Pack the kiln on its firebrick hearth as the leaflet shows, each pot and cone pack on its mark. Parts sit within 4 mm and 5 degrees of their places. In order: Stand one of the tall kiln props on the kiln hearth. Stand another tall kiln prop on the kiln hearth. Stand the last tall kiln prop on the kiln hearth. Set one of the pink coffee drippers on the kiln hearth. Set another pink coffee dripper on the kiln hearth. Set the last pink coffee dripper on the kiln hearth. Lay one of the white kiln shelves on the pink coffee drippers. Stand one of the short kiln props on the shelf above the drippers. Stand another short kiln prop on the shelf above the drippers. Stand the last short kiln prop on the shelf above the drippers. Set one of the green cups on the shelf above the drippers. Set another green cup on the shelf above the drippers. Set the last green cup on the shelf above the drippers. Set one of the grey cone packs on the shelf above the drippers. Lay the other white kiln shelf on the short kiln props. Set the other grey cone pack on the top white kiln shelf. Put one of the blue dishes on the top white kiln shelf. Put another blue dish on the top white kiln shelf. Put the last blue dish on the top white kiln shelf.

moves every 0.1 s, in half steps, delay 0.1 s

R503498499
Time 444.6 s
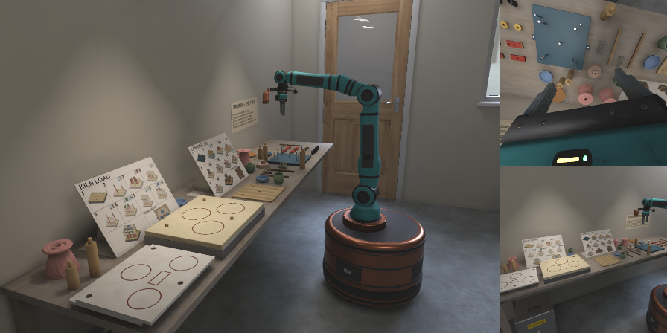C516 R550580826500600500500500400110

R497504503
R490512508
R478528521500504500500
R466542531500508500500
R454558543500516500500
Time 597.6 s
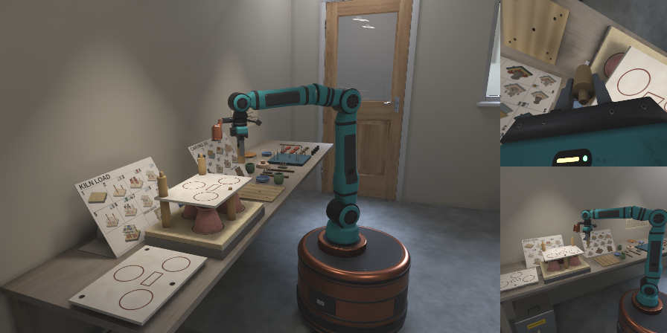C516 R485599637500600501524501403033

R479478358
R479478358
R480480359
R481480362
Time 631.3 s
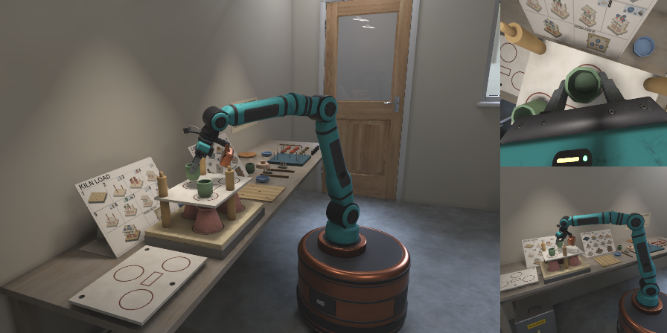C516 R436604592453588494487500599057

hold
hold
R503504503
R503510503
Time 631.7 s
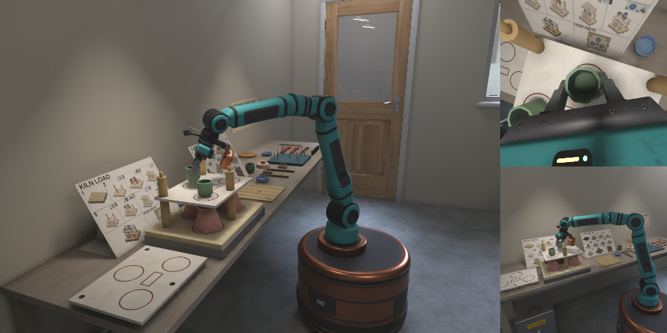C516 R436606592453588494487500599057

R503514503
R503514503
R503512503
R503510503
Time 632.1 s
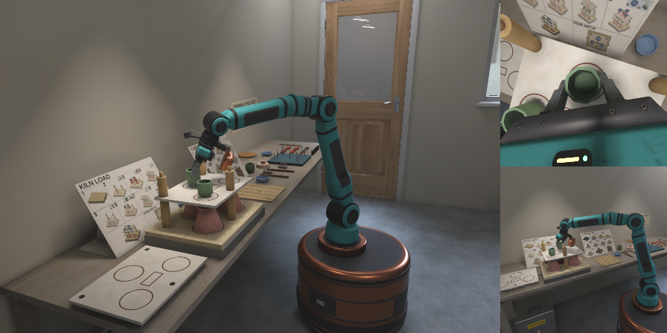C516 R436609592454588494487500599057

R501508503
R501506503
hold
R502500501500498500518
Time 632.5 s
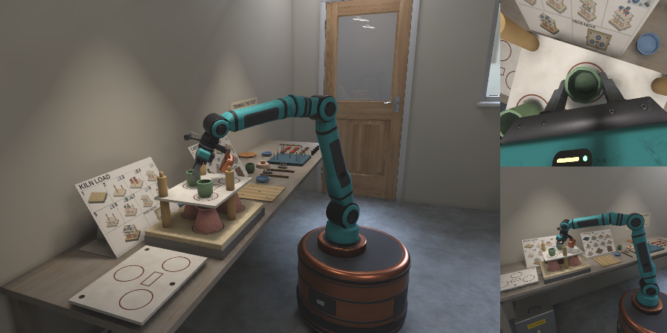C516 R436611592453588494487500599057

hold
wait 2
R503496503
hold
hold
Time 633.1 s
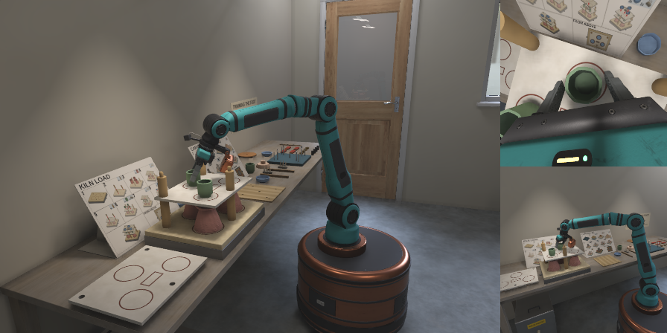C516 R436611592454588494486500599075

R502482501
R502464501
R504440502
R506426507
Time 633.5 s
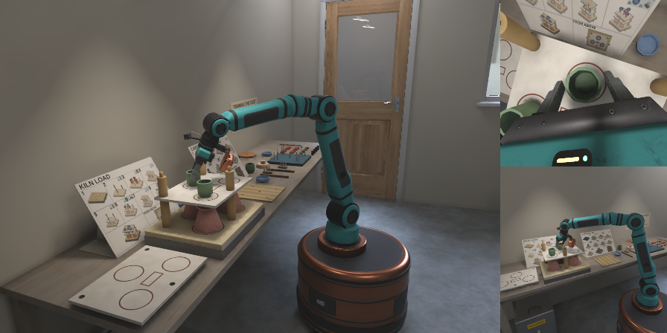C516 R436609592454588494486500599075

R517424521497502501500
R531432538
R551452567496506498500
R567470590497508497509
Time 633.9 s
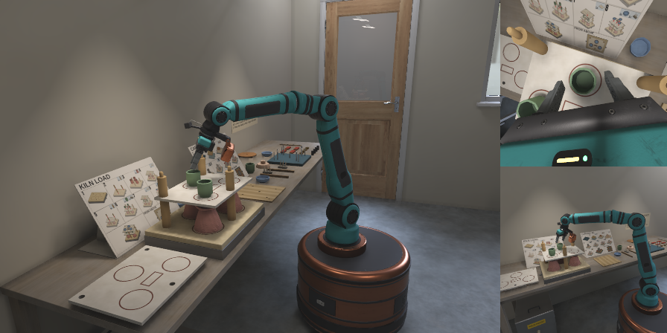C516 R438598595454588493487501599075

R573490610494514495500
R574500622492518494500
R569508628491524491500
R563512632489528491500
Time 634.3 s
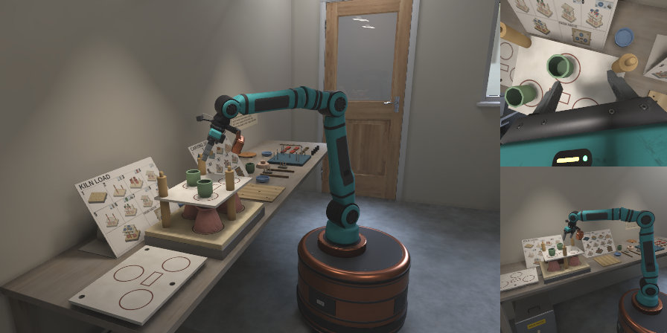C516 R449595611455589493493504600084

R558516634488532488500
R554518637486536487500
R552520638484540486500
R549522639485542484500
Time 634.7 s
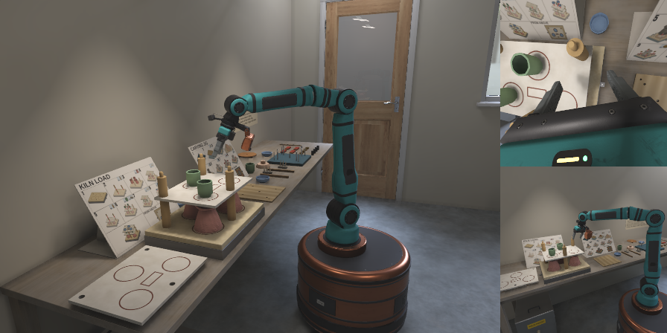C516 R458597633459591494511511599084

R546524640485544484500
R545524639487544485500
R545526639487544485500
R544524636489544486500
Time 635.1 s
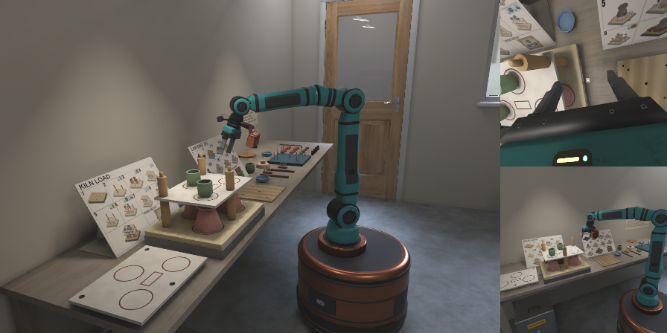C516 R466602656466594495536518591084

R545526637490544484500
R543524638490546484500
R545526639491546485500
R543526638491546487500
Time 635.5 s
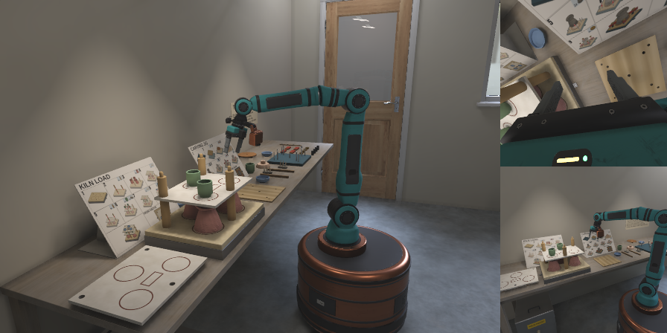C516 R473606679473596496560520578084

R543526638493546486500
R543526638493546486500
R540524639495546487500
R540526639495546487500
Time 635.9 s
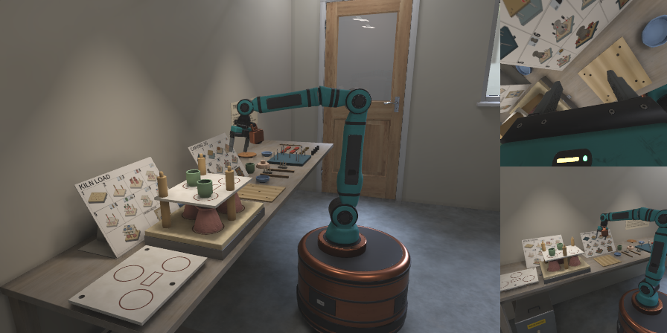C516 R480611703480598496580518558084

R540526639496546485500
R540528639496548485500
R540528639498548486500
R541528637499546487500
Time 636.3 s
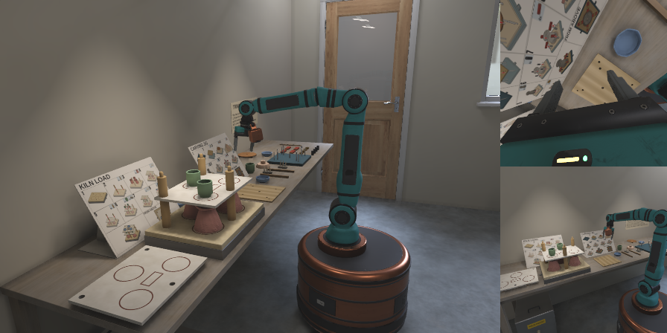C516 R487616726487599497593513534084

R541530637501544487500
R539532636501540487500
R535536637500536489500
R530540637501532492500
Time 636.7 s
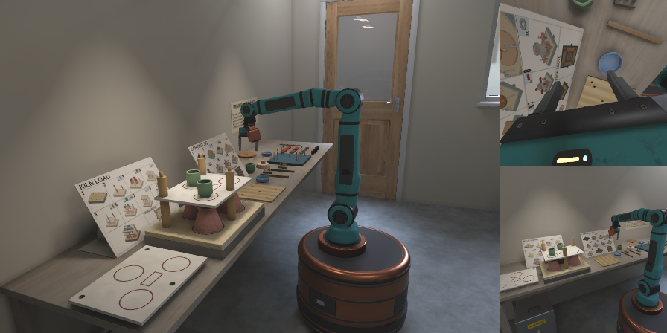C516 R493621749494600498599506508084

R518548634501526492500
R506556628502522495500
R492566610502516495500
R486572588502512496500
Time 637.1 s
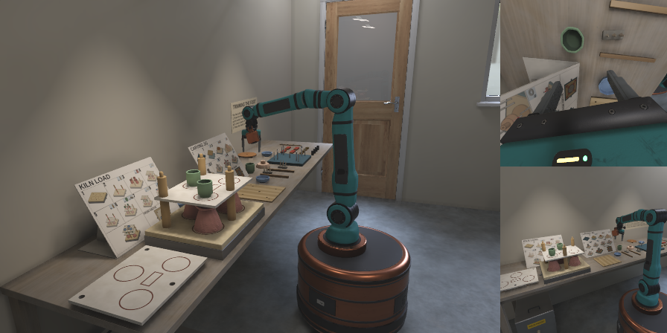C516 R497629771498600499600502491084

R486570560
R490566537
R494554517
R498540505
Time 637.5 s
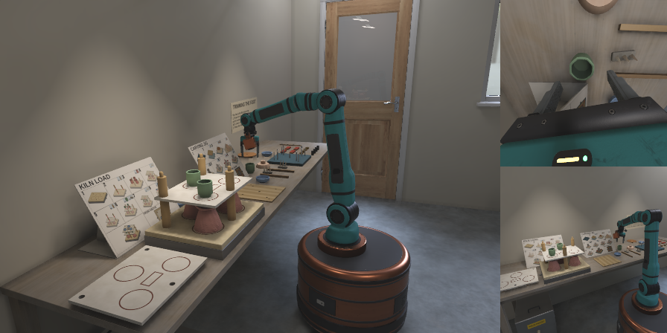C516 R495641784500600499599500486084

R500522500
hold
hold
hold
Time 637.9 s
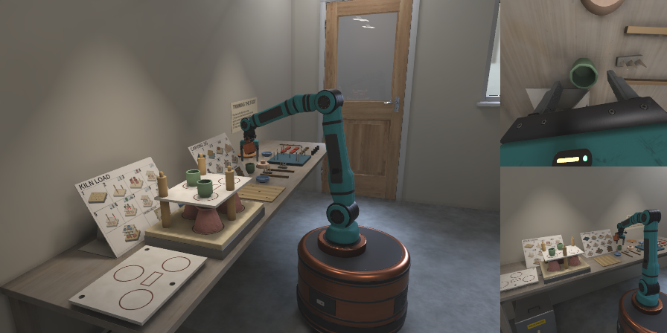C516 R495647785500600499599500486084

hold
hold
R502498496
R500498496
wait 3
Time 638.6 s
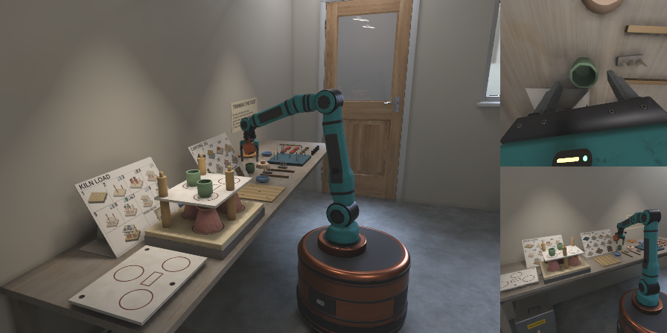C516 R494647784500600499599500486084

R502506496
R502516496
R502530496
R503538497
R503542497
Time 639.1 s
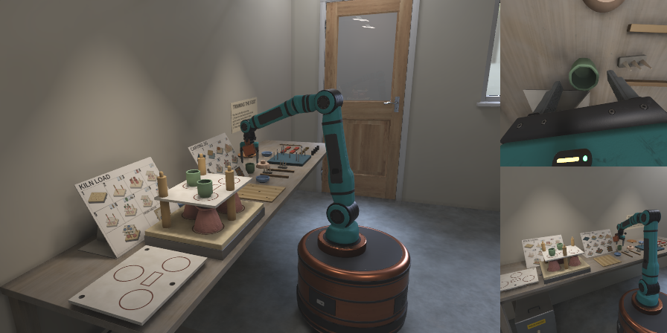C516 R494650784500600499599500486084

R503540499
R501534498
R501524498
R501512498
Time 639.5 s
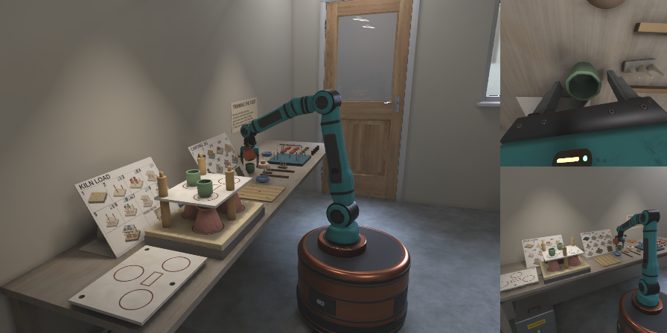C516 R494657784500600499599500486084

hold
hold
R503498499502500501460
R503498499502500501460
R501498498500500500460
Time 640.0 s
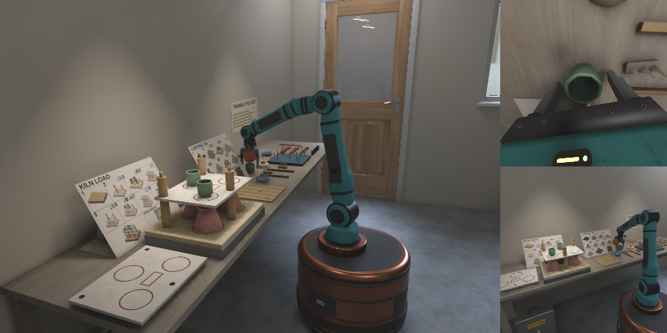C516 R494659784500600499599500486084

R501498498500500500460
R501498498500500500490
R501498498500500500490
R501498498500500500490
